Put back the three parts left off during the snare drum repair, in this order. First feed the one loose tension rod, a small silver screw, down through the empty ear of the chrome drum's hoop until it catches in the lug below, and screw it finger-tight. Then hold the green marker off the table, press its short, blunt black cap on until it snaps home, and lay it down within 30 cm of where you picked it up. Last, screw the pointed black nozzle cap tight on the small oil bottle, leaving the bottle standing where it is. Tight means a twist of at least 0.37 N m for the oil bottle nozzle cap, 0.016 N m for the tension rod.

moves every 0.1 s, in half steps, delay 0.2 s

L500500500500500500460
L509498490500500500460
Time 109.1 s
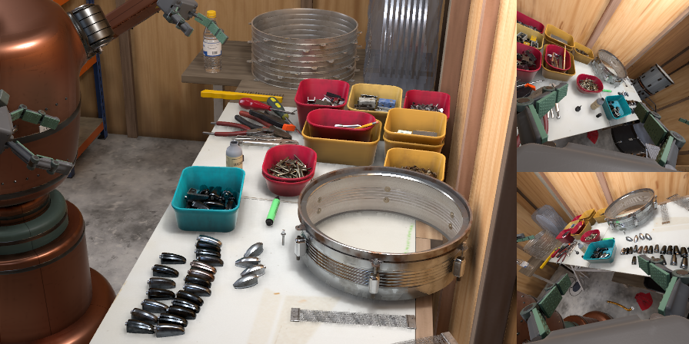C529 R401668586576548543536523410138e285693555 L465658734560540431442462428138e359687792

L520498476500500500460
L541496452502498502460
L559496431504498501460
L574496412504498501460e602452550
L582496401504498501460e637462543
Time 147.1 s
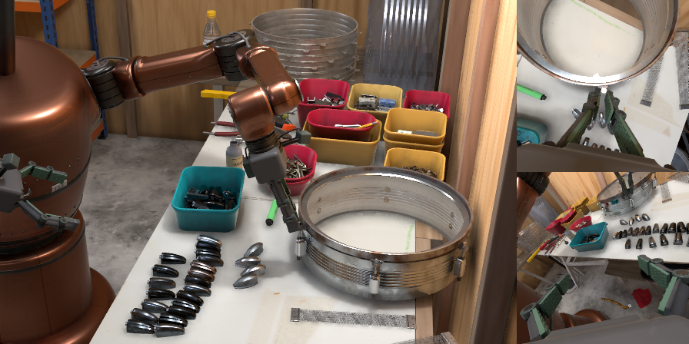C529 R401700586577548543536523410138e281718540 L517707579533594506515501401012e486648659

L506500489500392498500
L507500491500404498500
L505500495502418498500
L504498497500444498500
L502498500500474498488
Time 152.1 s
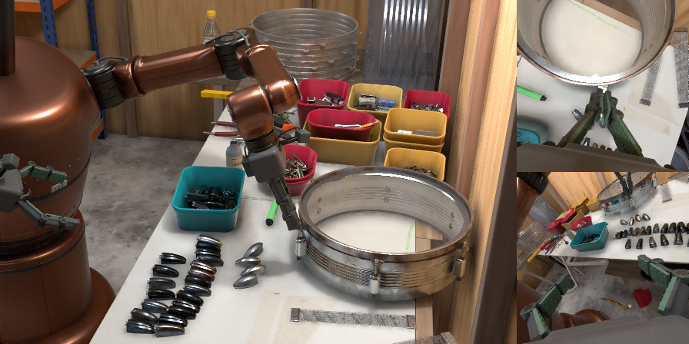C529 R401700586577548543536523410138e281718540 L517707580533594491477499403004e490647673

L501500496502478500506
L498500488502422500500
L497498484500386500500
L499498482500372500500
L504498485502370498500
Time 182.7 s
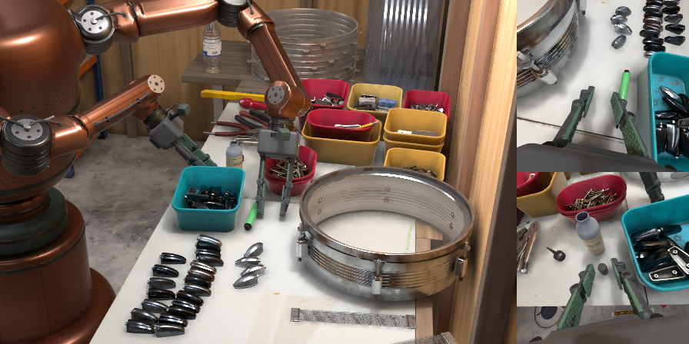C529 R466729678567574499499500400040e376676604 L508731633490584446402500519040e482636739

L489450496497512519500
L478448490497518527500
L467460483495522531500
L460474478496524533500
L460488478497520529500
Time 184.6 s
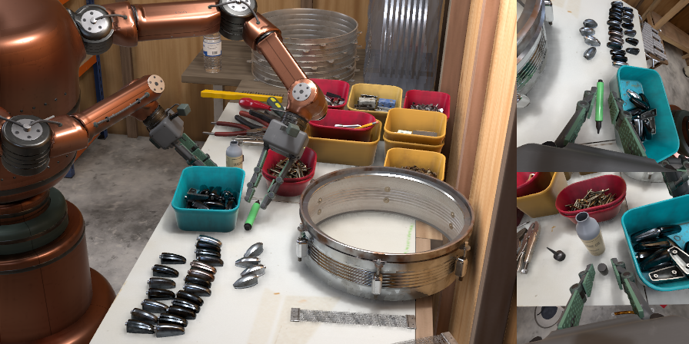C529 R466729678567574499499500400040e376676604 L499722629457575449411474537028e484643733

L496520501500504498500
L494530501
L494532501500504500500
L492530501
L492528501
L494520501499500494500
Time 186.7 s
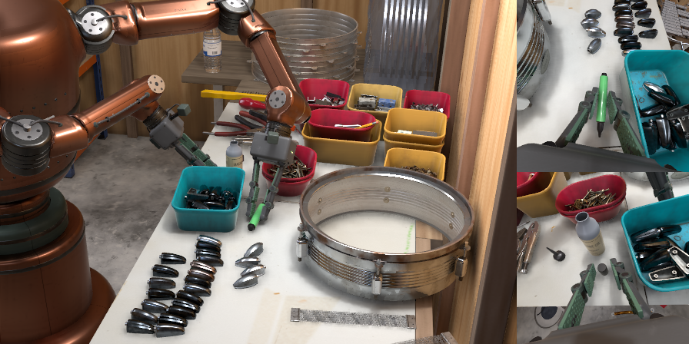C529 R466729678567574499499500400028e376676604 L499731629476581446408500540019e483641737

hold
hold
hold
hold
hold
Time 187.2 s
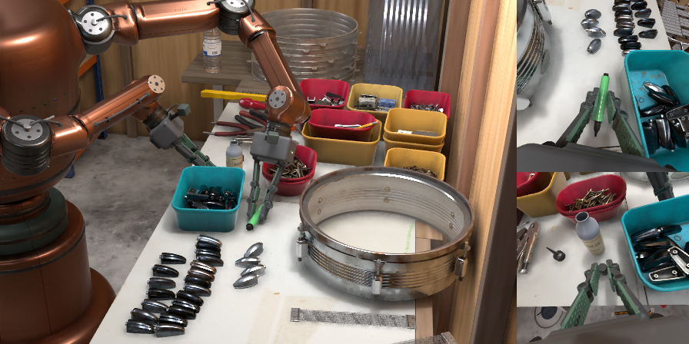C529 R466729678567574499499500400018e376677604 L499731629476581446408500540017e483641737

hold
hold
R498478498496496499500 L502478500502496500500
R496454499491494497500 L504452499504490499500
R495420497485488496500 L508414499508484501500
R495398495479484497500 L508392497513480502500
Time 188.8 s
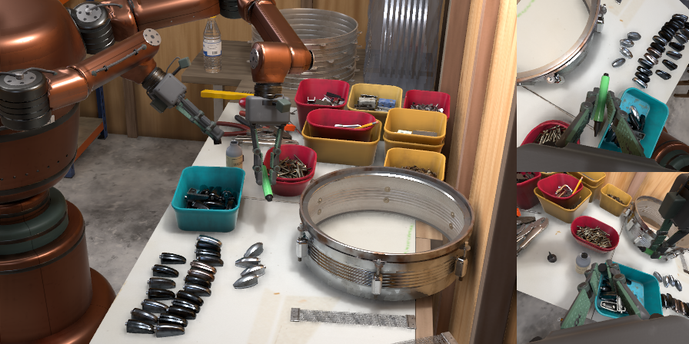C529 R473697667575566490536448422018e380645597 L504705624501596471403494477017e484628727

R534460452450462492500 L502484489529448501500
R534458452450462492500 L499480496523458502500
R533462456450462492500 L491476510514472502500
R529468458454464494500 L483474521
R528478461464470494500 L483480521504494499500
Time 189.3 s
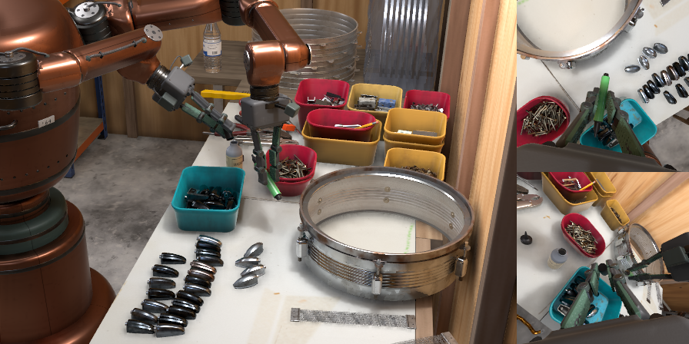C529 R480689657580559490550425457018e377634593 L505702622506599490416499445017e486628714

R527486459475480496500 L488486514
R527500459486488498500
R526510461
R518512475
hold
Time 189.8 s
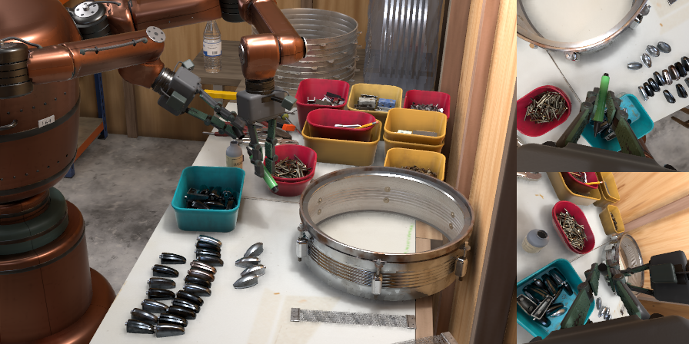C529 R485687649583555491553418478018e375629590 L503699625506599492418500443017e486627716

hold
R500500498
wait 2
R501502496 L496498503496506503500
R503504493 L495494507495512505500
R505506491 L493492509
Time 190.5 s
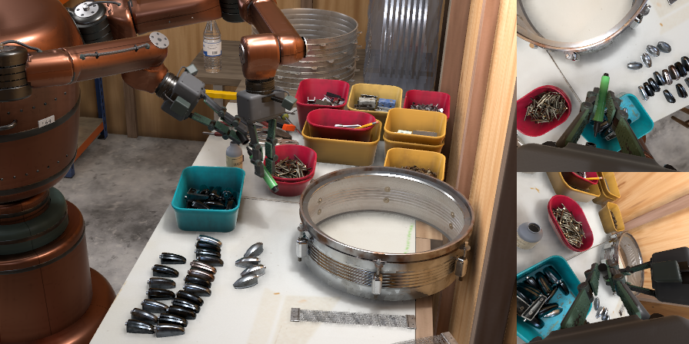C529 R487688647583555492553418479018e375630589 L503699625506599492417500444017e486627716

R507506491 L492490512
R506506489 L490492510
R506506489 L490492512
R506506489 L492492512
R507506491 L492492512500500502500
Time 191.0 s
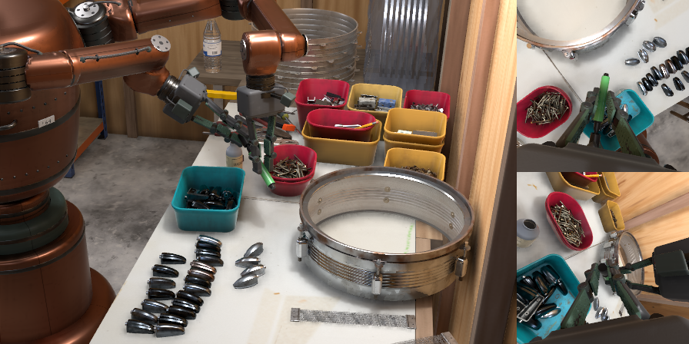C529 R488689645583555491553418479018e375631589 L502698627503599489415497448017e485626720

R505504493
R501502496
hold
L498496500
hold
hold
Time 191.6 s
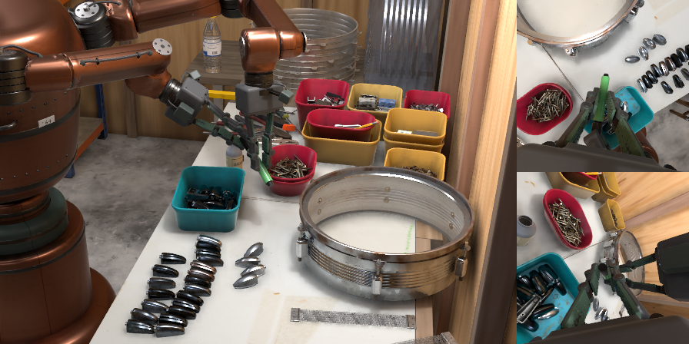C529 R489690644583555492553418479018e375632588 L501697629503599489415497448017e485625721

R501502496 L496496503
R503504493 L495494507
R505506491 L493492509
R506506489 L491490510
R509508484 L490490512
R511510480 L490488512
hold
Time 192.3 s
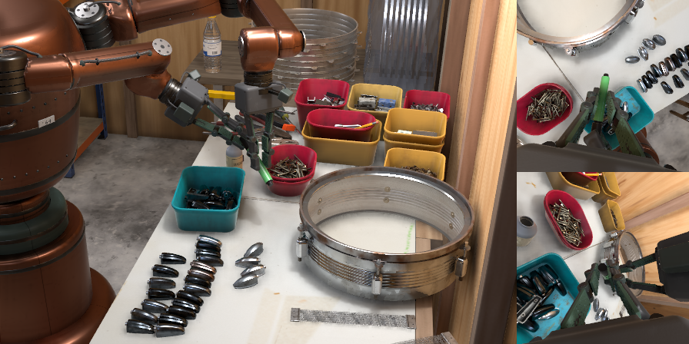C529 R489690644583555493553418479018e375632588 L501697629504599488415497448017e485625723

hold
L490490510
hold
hold
R510512476 L490488512
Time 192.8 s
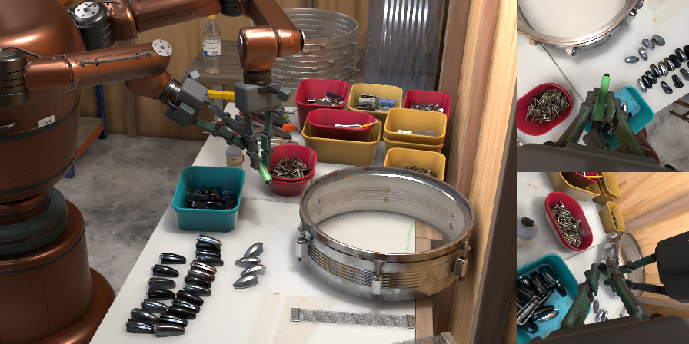C529 R489690644583555494553418479018e374633588 L500697629504599487415497448017e484625723

L488488512
R512514474 L488486514
R513514471 L486486515
hold
hold
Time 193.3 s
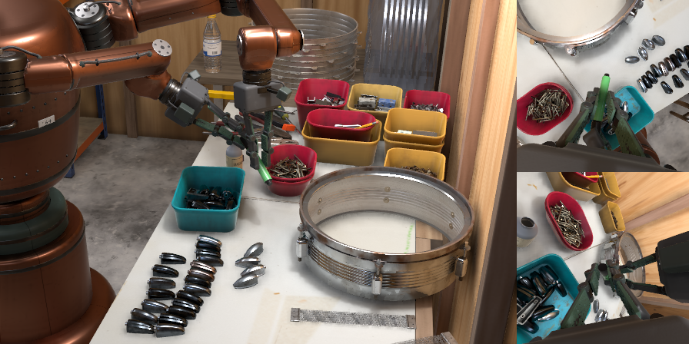C529 R489690644583555494553418479018e375633588 L500697630505599487415497448017e484625724

hold
R510512474 L491490510
R506508477 L493492505
R505506481 L496496501
R502502487 L500498498
R499500494 L503500495
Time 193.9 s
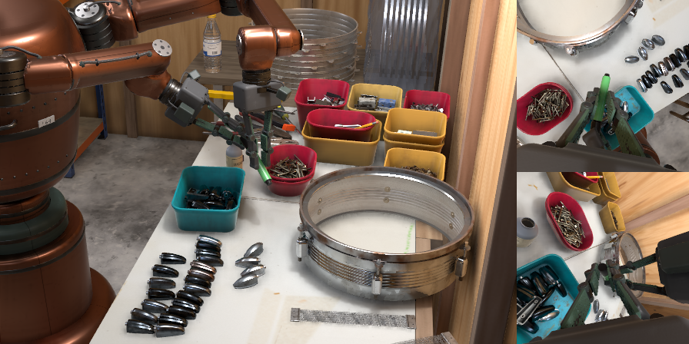C529 R489690644583555494553418479018e374633588 L500697629504599487415497448017e484625723

R496496501 L505502495
L505502495
hold
R495494505500500498500
hold
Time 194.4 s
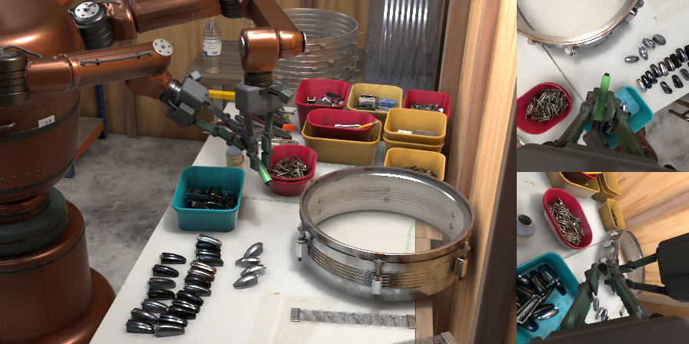C529 R489691643583556491553418478018e375633589 L501697628502599489415497447017e485626721

hold
hold
R498498500500500500500
hold
hold
hold
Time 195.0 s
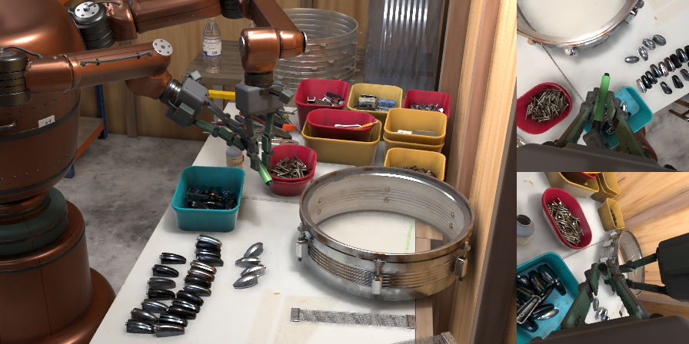C529 R489691643583555491553418478018e375633589 L501697628503599489415497447017e485626721

hold
R498498500
hold
hold
R498498500
R498498500500500500522
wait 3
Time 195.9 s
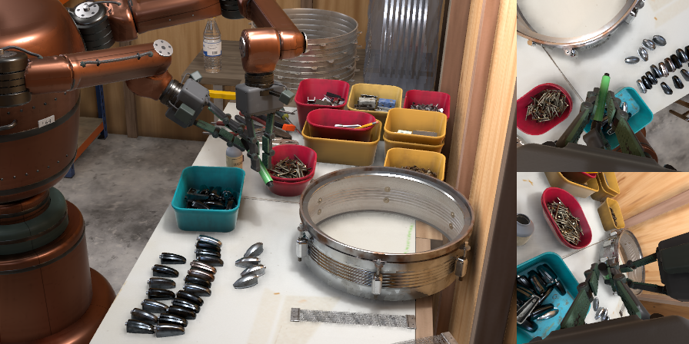C529 R489691643583555491553418478025e375633588 L501697628503599489415497448017e485626721

hold
hold
R496496503
R480484512
R459470523500500498520 L500500498
R439462535506502499500 L508510486
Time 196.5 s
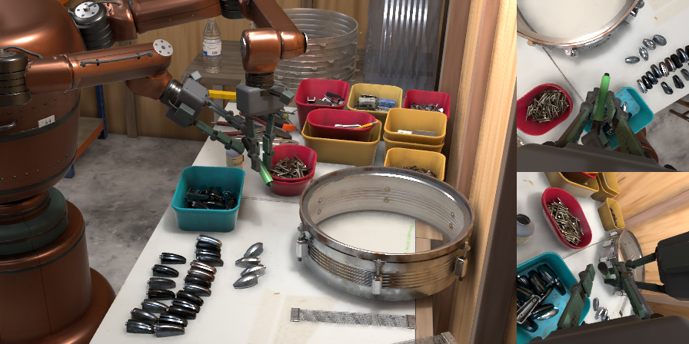C529 R489691643583555491553418478040e375632588 L501697628503599489415497448017e485626721

R430466540514508502500 L518522477500500498500
R438482541531516503500 L526534475493500493500
R452498537545522504500 L528540485483502487500
R461512535556526505500 L524538500472502480500
R466518536562528506500 L518536511466504477500
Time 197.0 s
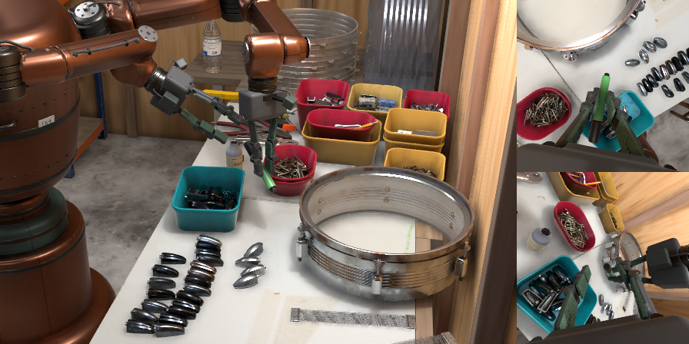C529 R478685650582556493551421468060e373631585 L504701625504599488415497448017e486628718

R468524538562530506500 L515536516461504474500
R470528538562530506500 L511538518461504474500
R471532542562530506500 L511542518461504474500
R471538546562530504500 L509548519463504476500
R470548552562530504500 L505566515470504481500
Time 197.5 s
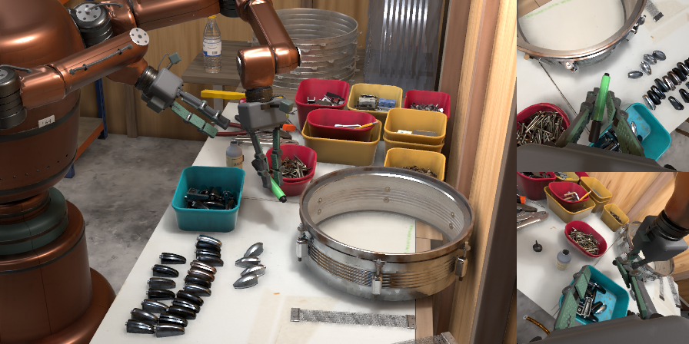C529 R472689657580560501543444429060e371646583 L508709627519592465413499450017e482626734

R471556558562530504500 L502582512478504488500
R472562562560528504500 L499584506486502492500
R476560559554526505500e486600527 L499574504
R480550550545520504500e488582524 L500556502495500497500
R484536537533516502500 L500540502
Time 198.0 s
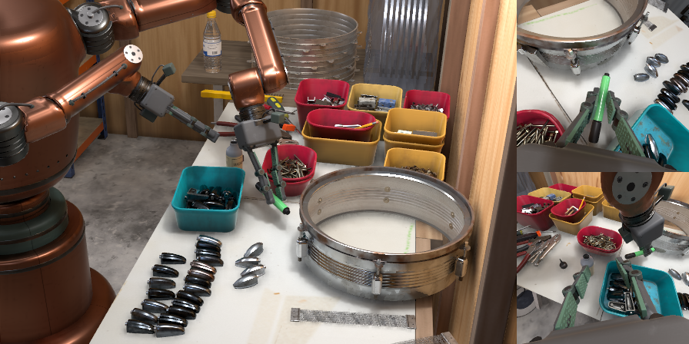C529 R466699668579560510527481406060e369667586 L509724629527582449412500452017e481628738

R490522524520510501500 L500526500
R494512511
L498504500
hold
hold
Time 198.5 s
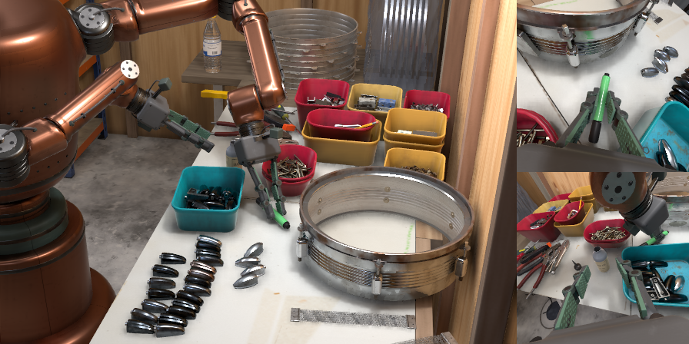C529 R464706674580559514518499402060e368676589 L509730629528581448412500452017e482631737

hold
L500498500500500500515
hold
hold
hold
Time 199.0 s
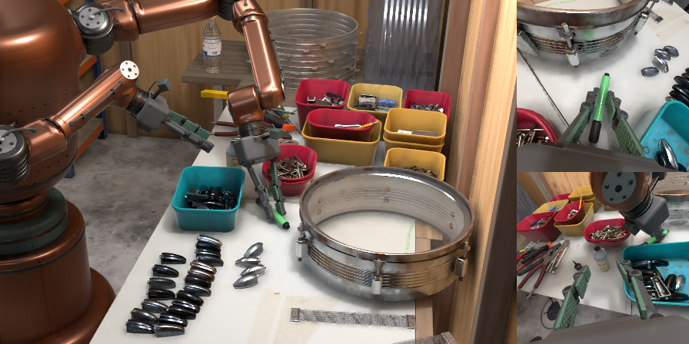C529 R464706674580559514518500402060e368676589 L509731629528581448412500452020e482631737

hold
hold
L498498500
L498478500
L498454500500500500513
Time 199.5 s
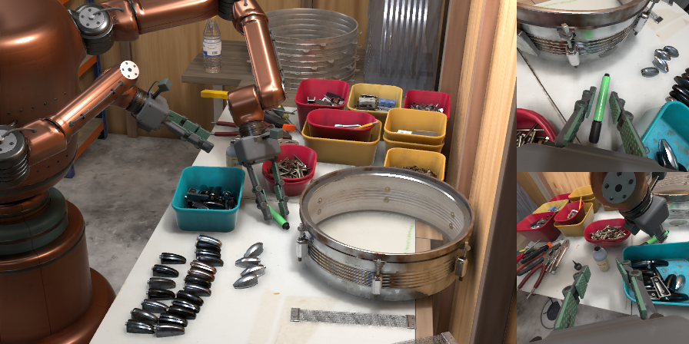C529 R464706674580559514518499402060e368676589 L509730629528581448412500452032e482631737

L495422509503492504500
L492400524505480507500
L484392549511460514500
L476396575516440522500
L470410595517426526500
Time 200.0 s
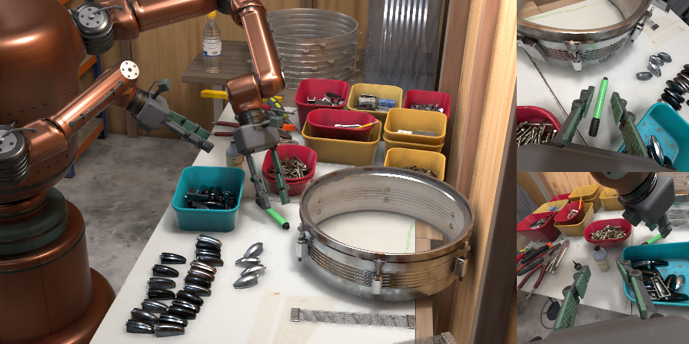C529 R464706674580559514518499402060e368676589 L509719631529582451415499447045e479624742

L466428607517418528500
L463444618517414528500
L460454624515414530500
L459460629515412530500
L456466631515412530500
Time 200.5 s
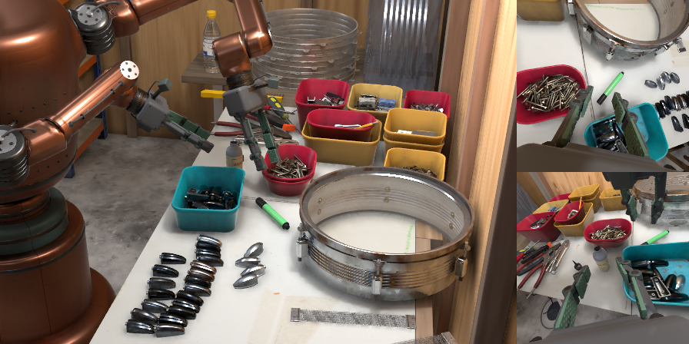C529 R464706674580559514518499402060e368676589 L503703651533591476452494412045e472615750

L456476633511412531500e454468549
L454488636507412529500e443468556
L453502638501414530500e428464567
L453514638497416529500e416458569
L456522631492422526500e410458566
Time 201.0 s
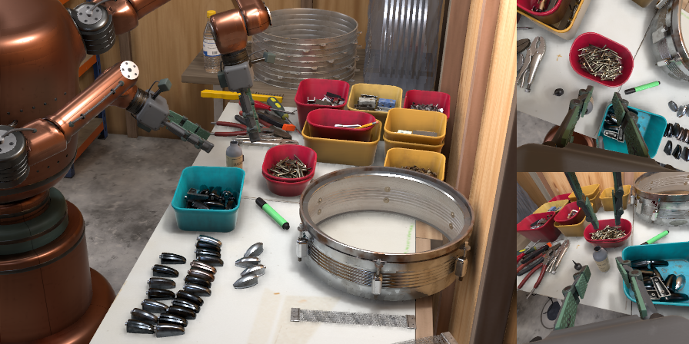C529 R464706674580559515518500402060e368676589 L495697677520598500511497401045e462608760

L458524621492428524500
L466520599493440519500
L472516574494454515500
L483510545497472509500
L492504524499486504500
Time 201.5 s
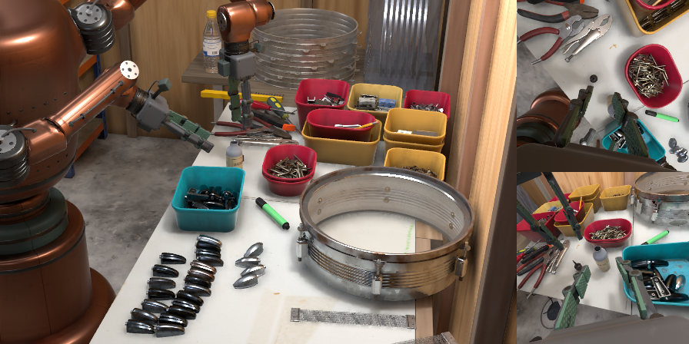C529 R464706674580559514518499402060e368676589 L487701701503600501558499419045e446600771

hold
L498500502
hold
hold
L500518500
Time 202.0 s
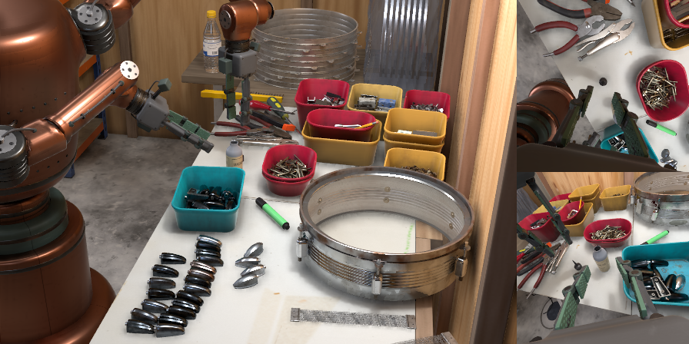C529 R464706674580559514518499402060e368676589 L485702706500600500565500424045e443599772

L500540500
L500570500
L498590498
L498594500e547526478
L498590500
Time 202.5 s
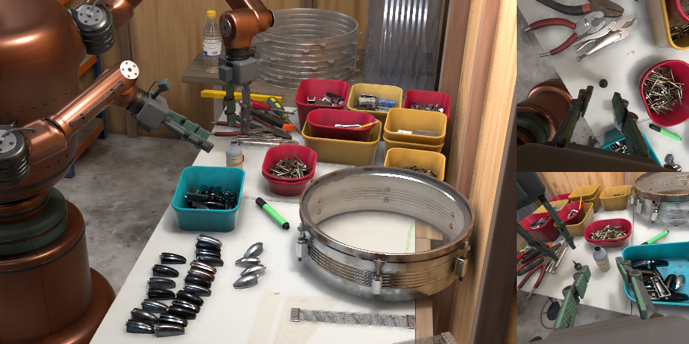C529 R464706674580559514518499402060e368676589 L486711706500600500565500424045e448601770

L500576500
L500564500
L498554500
L498546500
L498532500
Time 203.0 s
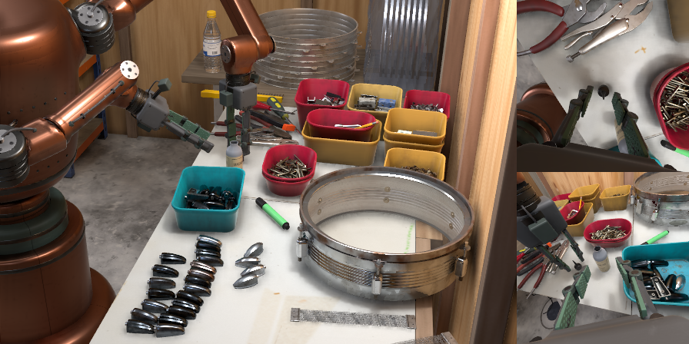C529 R464706674580559514518499402060e368675589 L485727706500600500565500424045e456605766

hold
hold
hold
hold
L500498500500500500460
L500498500500500500460
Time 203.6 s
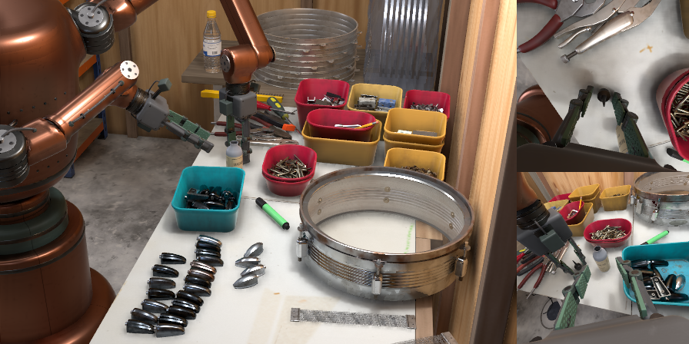C529 R464706674580559514518499402060e368675589 L485731706500600500565500424045e458607764

L500498500500500500460
L498500498500500500460
L498500498500500500465
hold
hold
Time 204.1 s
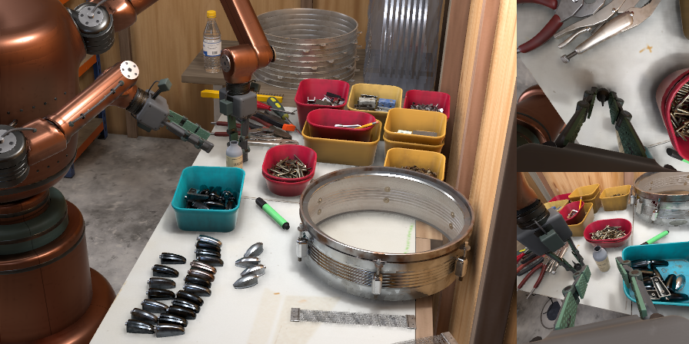C529 R464706674580559514518499402060e368675589 L485731706500600500565500424027e458607764

hold
hold
hold
hold
hold
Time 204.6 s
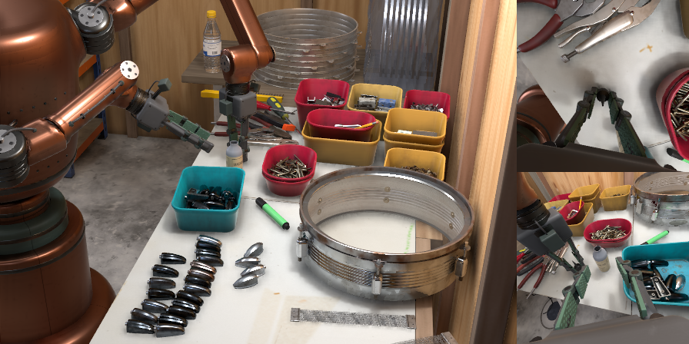C529 R464706674580559514518499402060e368675589 L485731706500600500565500424027e458607764

L500478500500496500500
R502500502502502500497 L500454500500490500500
R515508507502508498500 L500420500500484500500
R533518517502516498500 L500394500500478500500e443472534
R549532524501524496500e532512568 L500376500500474500500e435470537
R559540526499528494500e543492576 L499368496500470500500e439474535
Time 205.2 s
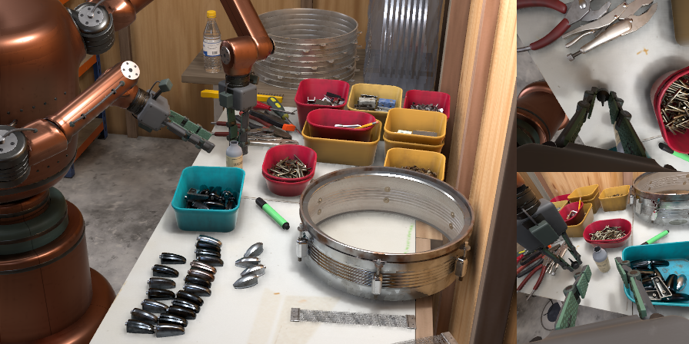C529 R466707675580558512515500401057e369677591 L485721706500600500570500429026e453603767

R557544523499524494500e542472566 L496374474500466502500
R549544516e537460550 L493392444500462502500
R542546509e530458533 L490432408500462502500
R537546502e522462525 L486470383500464502500
R533546502e516480522 L485498375500468500500
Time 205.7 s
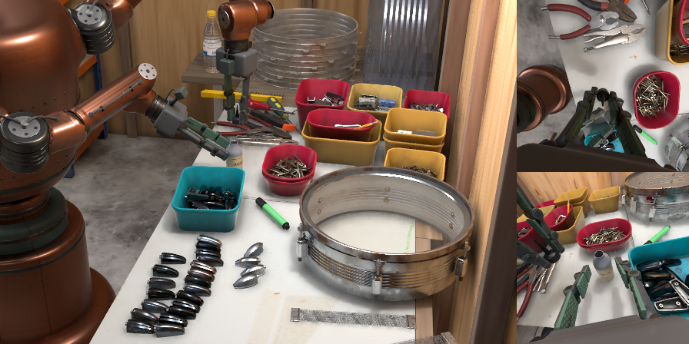C529 R477716679583556501501500400057e377673604 L485698699500600500585500447026e447600770

R528542499e510496521 L485508379500470500500
R520530501 L489508400498476500500
L491506424498482500500
L494504454
L496502478500494498500
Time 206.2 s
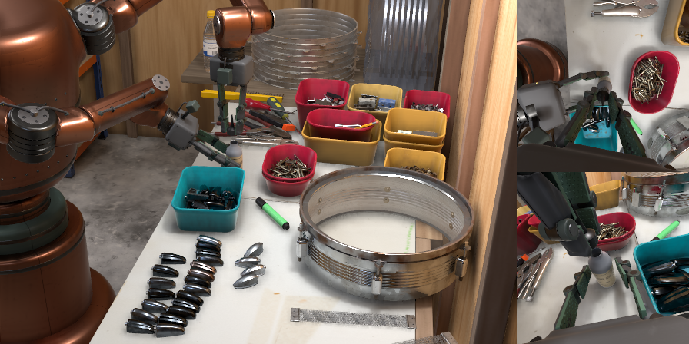C529 R482723680583556501501500400057e379671607 L482699677499600501593501465026e463608758

L499500492500498498500
hold
hold
R498500500500500500460
R498500500500500500460
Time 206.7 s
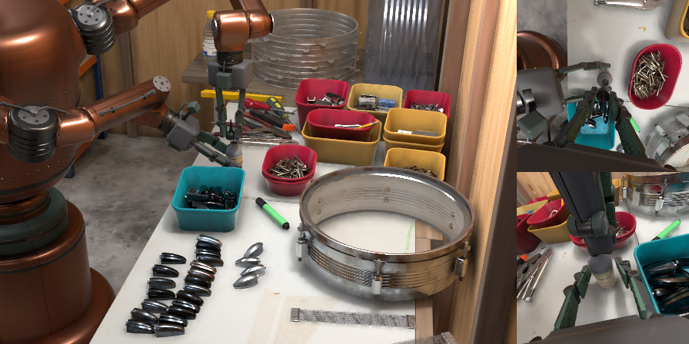C529 R482723679583556501501500400057e379671607 L482699674500600500594500467026e465610757

R498500500500500500460
R498498500500500500460
R500498500500500500460
R500498500500500500490
R500498500500500500490
